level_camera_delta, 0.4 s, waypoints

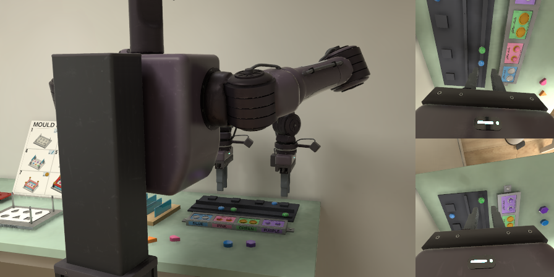R 234 400 1283, 0 100 0, -32 0 -95, 29. L 41 400 1348, 0 100 0, -31 0 -95, 29. Base. Camera 497, 0 18 98, 100 1 0

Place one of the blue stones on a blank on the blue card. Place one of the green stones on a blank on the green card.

R504500510500501500500 L498500513500501500500 B500500500
